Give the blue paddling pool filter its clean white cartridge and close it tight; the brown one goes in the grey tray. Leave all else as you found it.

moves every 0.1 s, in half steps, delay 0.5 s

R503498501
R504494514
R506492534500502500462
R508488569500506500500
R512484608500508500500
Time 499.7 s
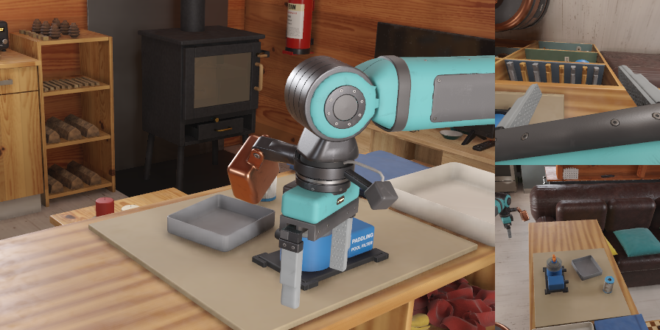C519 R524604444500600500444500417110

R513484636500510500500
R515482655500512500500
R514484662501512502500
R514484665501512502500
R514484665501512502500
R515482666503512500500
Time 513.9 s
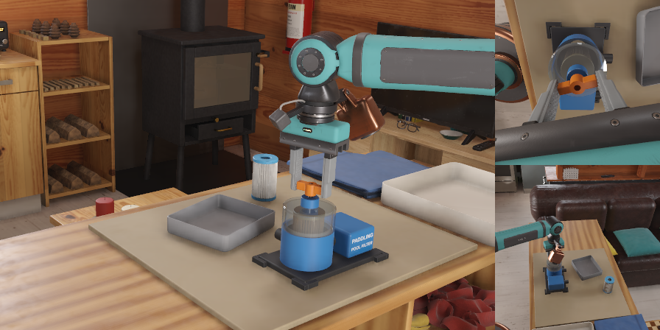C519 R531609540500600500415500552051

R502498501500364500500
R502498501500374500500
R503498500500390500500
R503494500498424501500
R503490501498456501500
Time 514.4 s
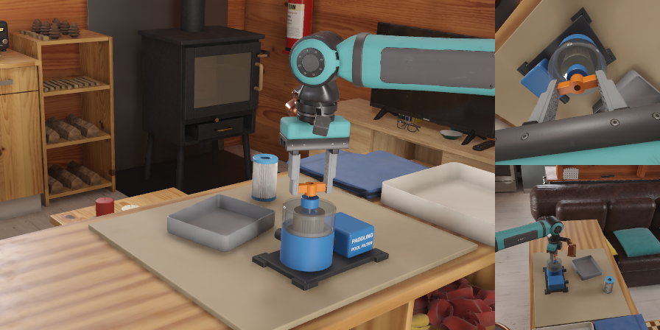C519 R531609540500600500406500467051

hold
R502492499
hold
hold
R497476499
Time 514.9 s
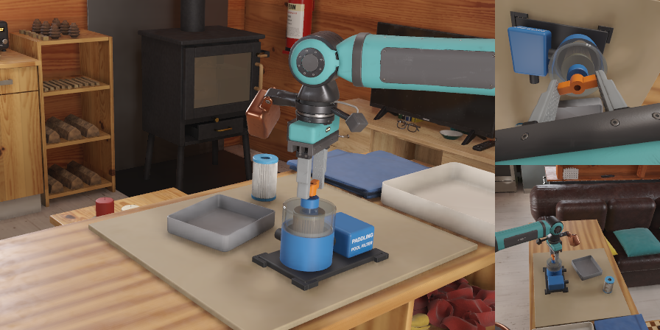C519 R531609540500600500456500410051

R489460498
R454472492
R420500486
R390540483
R375568482500498500500
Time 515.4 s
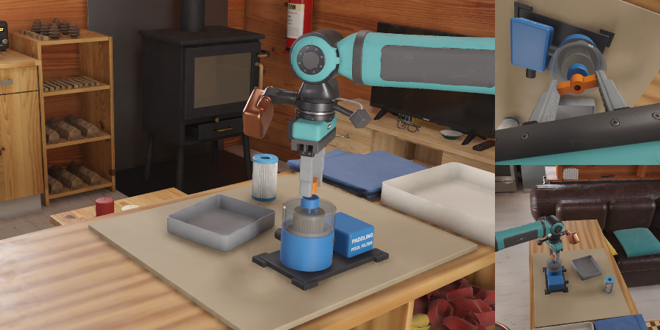C519 R531608540500600500463500407051

R372584481
R372590479
R372592478
R373592480
R373592480501500502500
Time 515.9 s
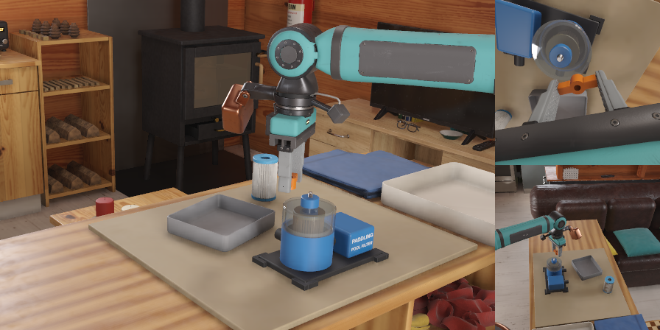C519 R522606539500600500463500407051

R380594481
R404590485
R437584492
R468570495
R489552498
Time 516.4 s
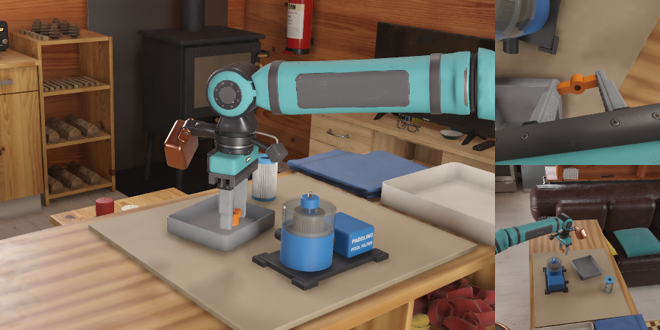C519 R498622536500600500464500407051

R497532499
hold
hold
hold
hold
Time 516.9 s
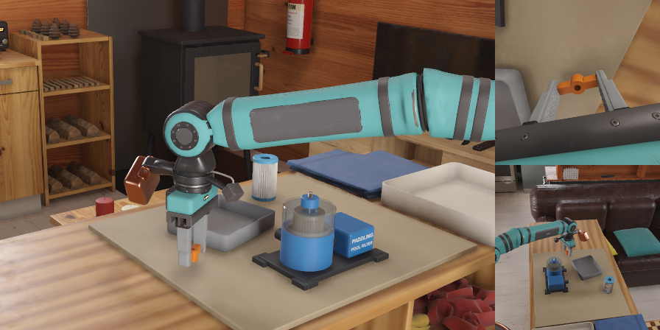C519 R480640533500600500464500407051

hold
hold
hold
R503498503
hold
hold
R503498501500500500521
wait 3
R504484500
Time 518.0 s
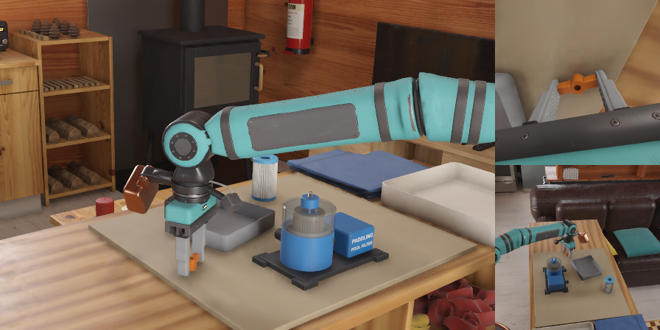C519 R480643533500600500464500407051

R506464500
R516432502500500500480
R532400505
R559382509
R589384513
R613394517
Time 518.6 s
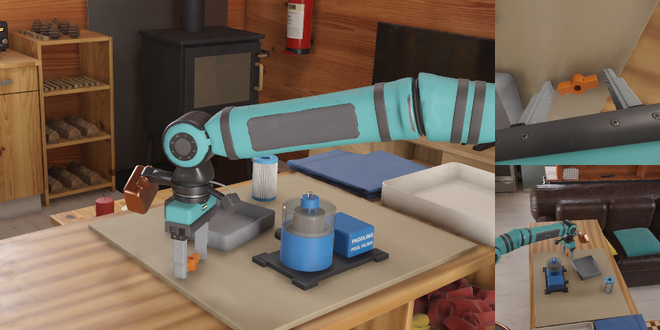C519 R480643533500600500464500407072

R631410518
R641420521
R646426519
R649428520
R649430520
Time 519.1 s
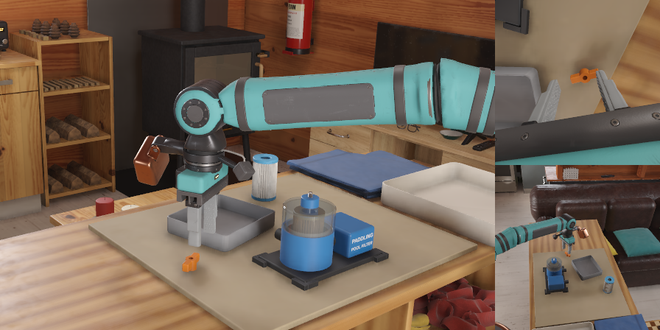C519 R486628534500600500464500407052

R634444519
R608464514
R575484510
hold
R520498503
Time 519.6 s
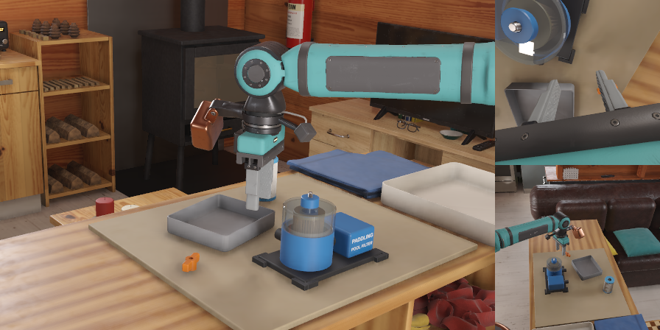C519 R511612538500600500464500407052

hold
hold
hold
hold
R501518497
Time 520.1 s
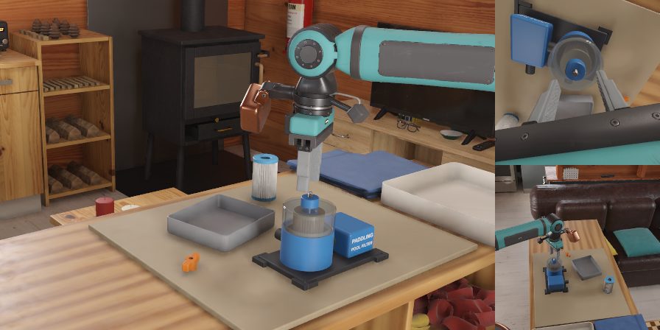C519 R530606540500600500464500407052

R501536497
R501548497
R502548499
R502534499
hold
hold
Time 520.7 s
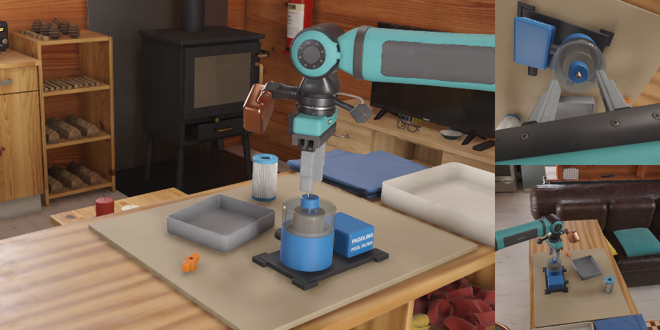C519 R531606541500600500464500407052

hold
hold
R502498499500500500468
hold
hold
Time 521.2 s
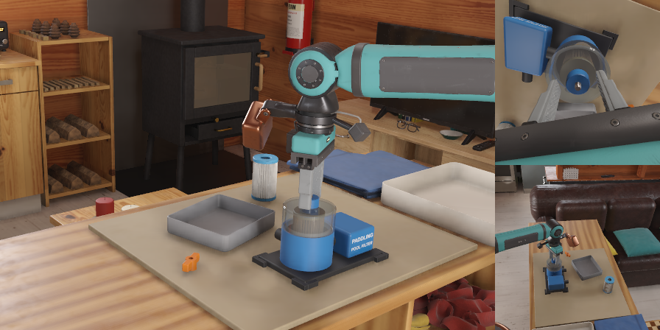C519 R531614540500600500464500407052

hold
hold
hold
hold
hold
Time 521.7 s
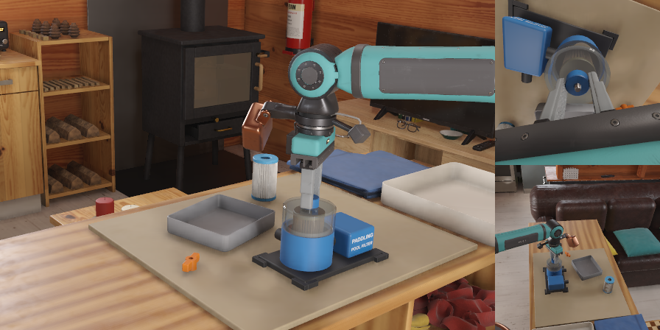C519 R531614540500600500464500407031

R504476499
R502448499
R501408497
R495378493
R474368476
R449382455
R420428432
R400478416
R392526408
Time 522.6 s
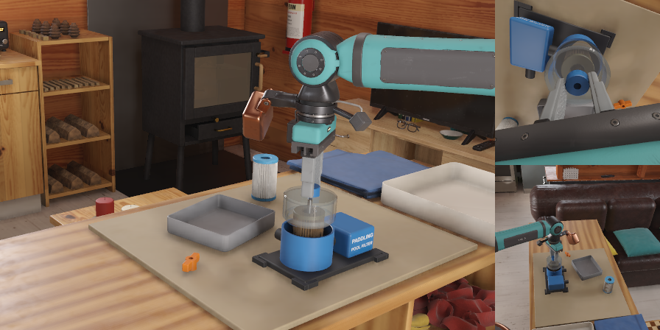C519 R531607540500600500464500407031

R393560410
R410592421
R430616439
R455638459
R477648479
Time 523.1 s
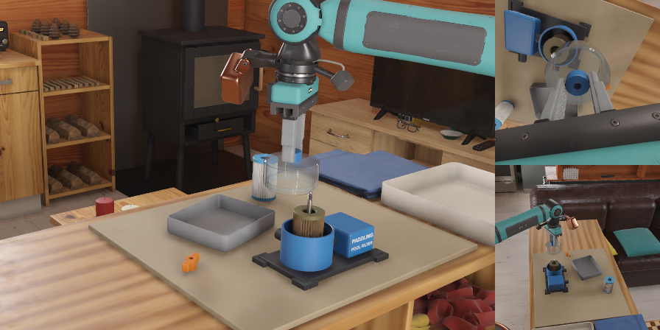C519 R519591531500600500464501407031

R492638490
R500616496
R504586499
R504560499
R503534501
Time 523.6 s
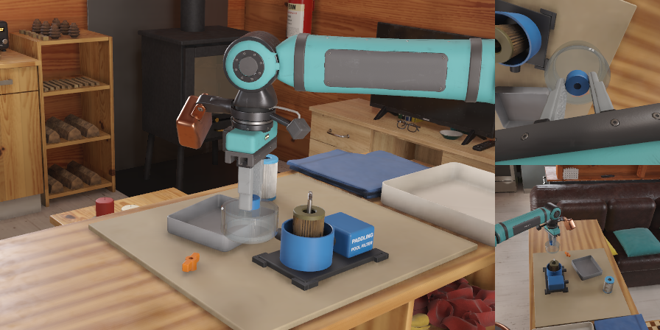C519 R504610518501600500464500407031

R503516501
hold
hold
hold
R503500501501500502521
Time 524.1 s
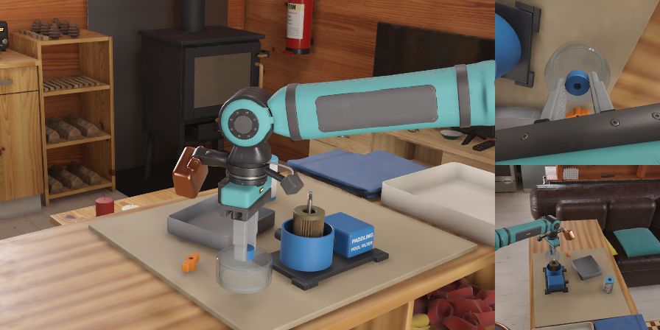C519 R503630517500600500464500407031

hold
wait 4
R504484500
R504466500
R512436508500500500524
R527408520
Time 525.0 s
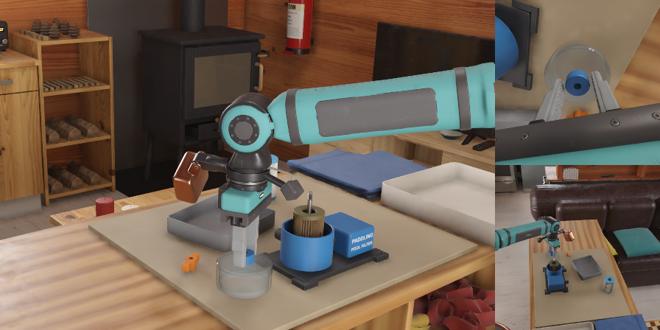C519 R503632517500600500464500407050

R549394539
R571394556
R588402571
R599412580
R605428584
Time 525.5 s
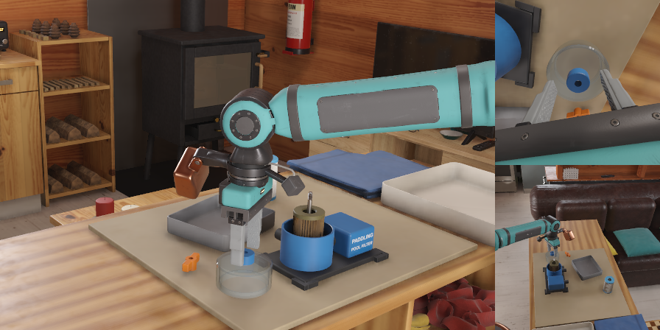C519 R503628518500600500464500407073

R608448585
R593478573
R565512552
R537530529
R517528511
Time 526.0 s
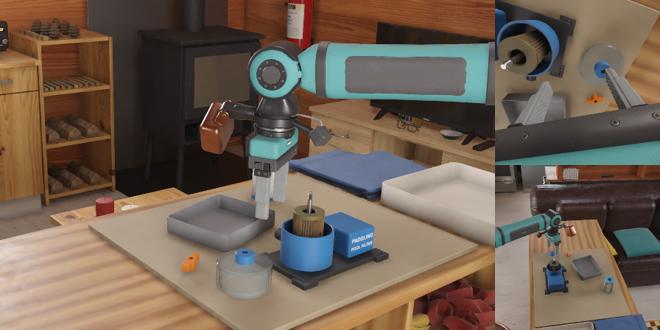C519 R515610527499600500464500407076

R508516503
hold
hold
hold
hold
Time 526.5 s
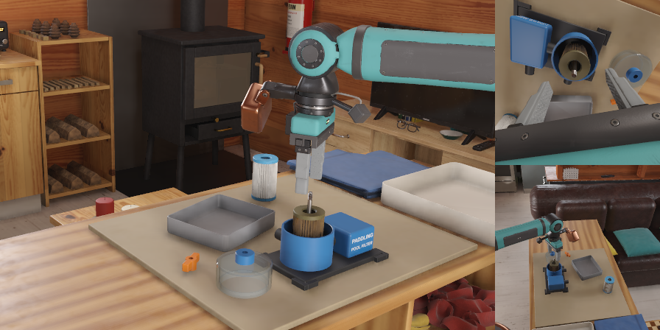C519 R530606540499600500464500407076

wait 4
R501518497
R499538498
R499562498
R500572500
R502570499
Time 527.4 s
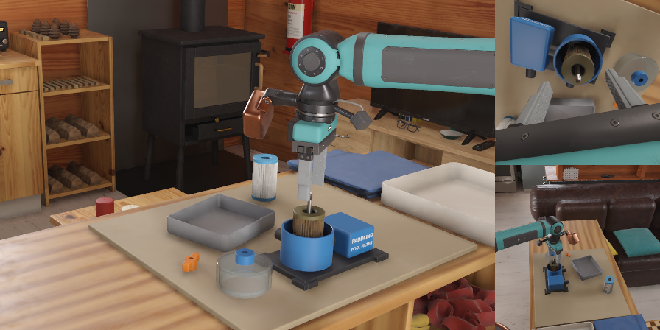C519 R531609540500600500464500407076

R502558499
R504538499
hold
hold
hold
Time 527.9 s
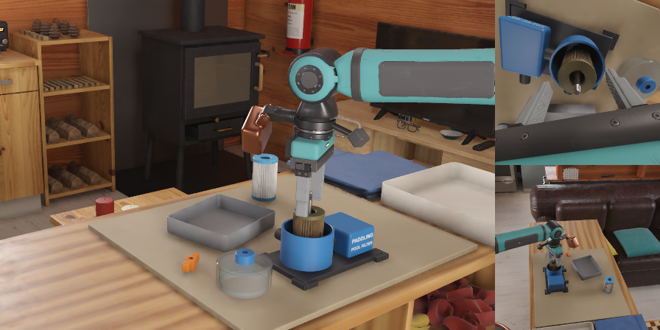C519 R531617540500600500464500407076

hold
R502498499500500500468
hold
hold
hold
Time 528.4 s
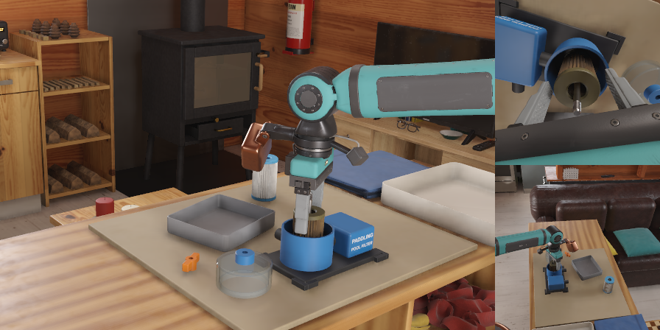C519 R531624540500600500464500407076

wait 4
R502486499
R502472499
R502454499
R502432499
R502402499
R502366499
R502346499
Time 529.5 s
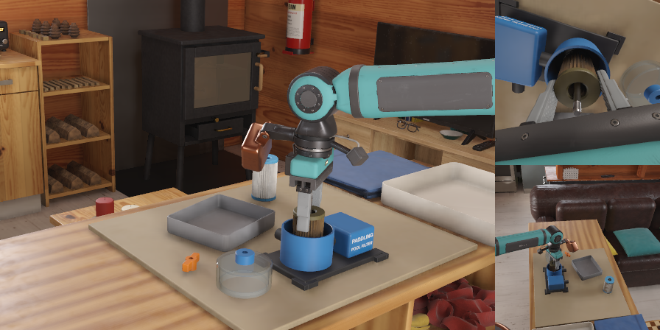C519 R531624540500600500464500407055

R501346502
R496346506
R486352514
R461382537
R436426561
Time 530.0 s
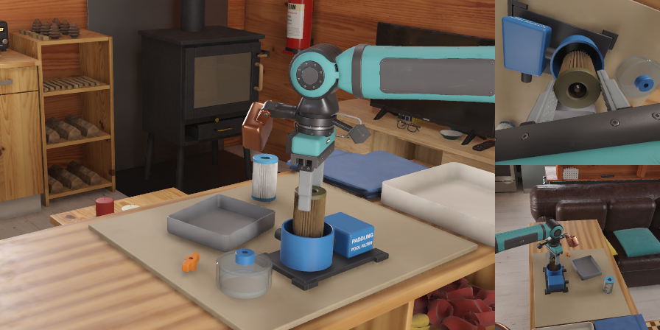C519 R531611540500600500464500407055

R417490579
R409544587
R409580586
R412596583
R412604583
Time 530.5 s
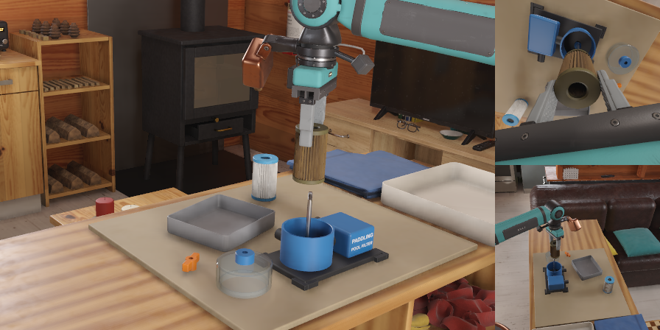C519 R529584542499600500464500407055

R413606580
R414606582
R417604579
R428590568
R443570554
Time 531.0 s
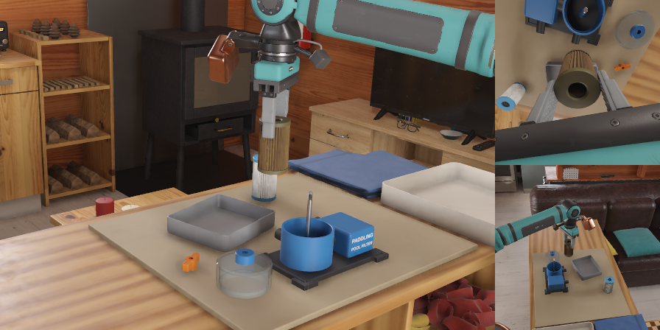C519 R513589557500600500464500407055

R464542535
hold
R494508507
hold
hold
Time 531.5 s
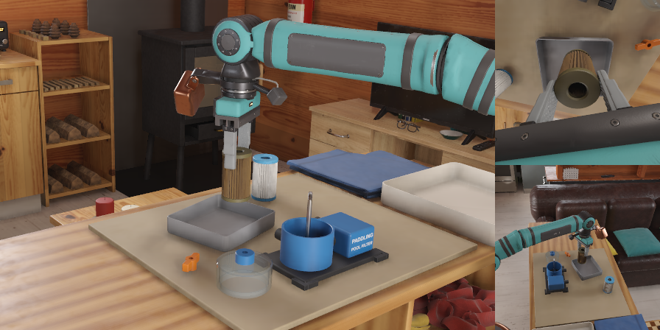C519 R497609572500600500464500407055

hold
R502512499
R502530499
R502548499
R502556499
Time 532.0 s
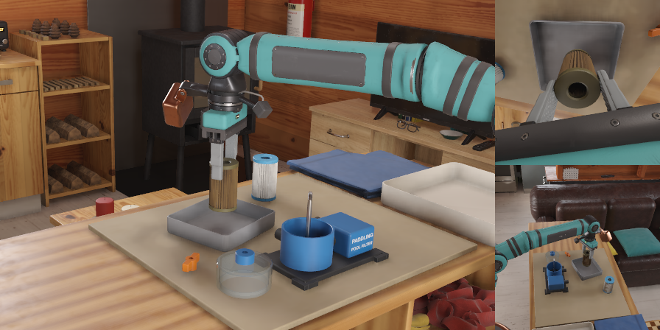C519 R492614576500600500464500407055

R502550499
R502540499
R502524499
hold
hold
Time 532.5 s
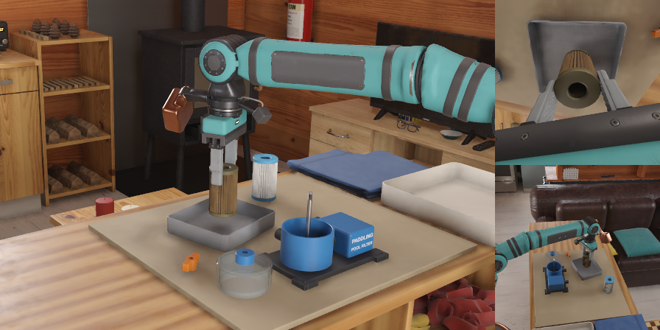C519 R492618576500600500464500407055

hold
R502500499500500500521
hold
hold
hold
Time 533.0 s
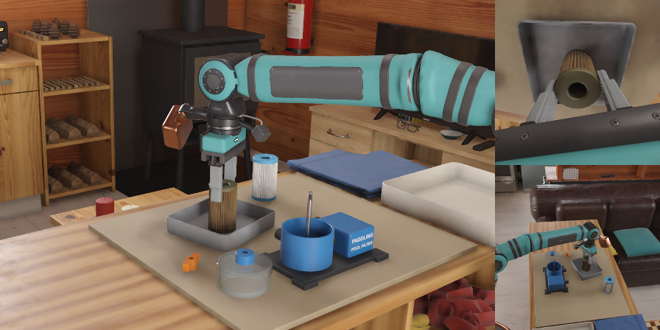C519 R492626576500600500464500407055

R502492499
R503474501
R503450503
R508416514
R515390528
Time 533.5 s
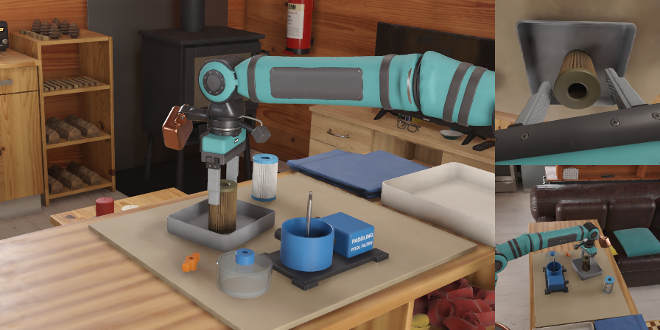C519 R492626576500600500464500407076

R527388558
R540404587
R552442613
R559478632
R564510638
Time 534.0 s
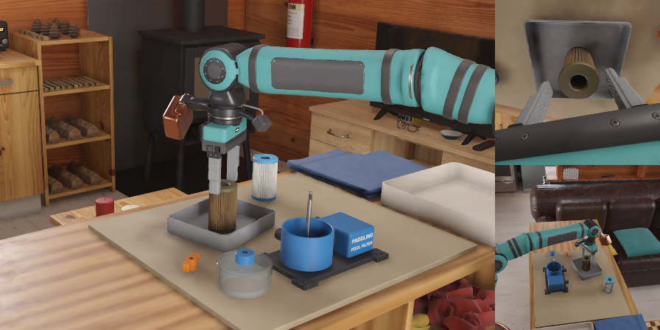C519 R492619577500600500464500407076

R563530641
R564538638
R562540633
R553536615
R542530593
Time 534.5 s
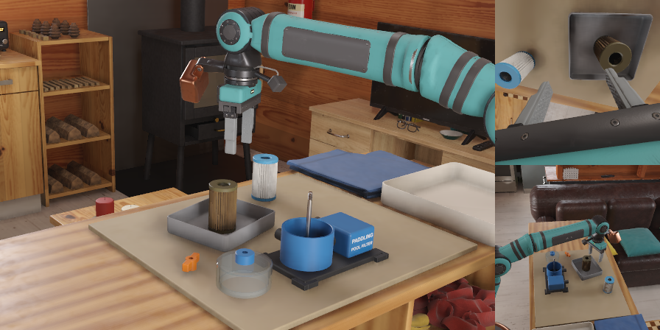C519 R500606595500600500464500407076

R529516558
R516508530
hold
hold
hold
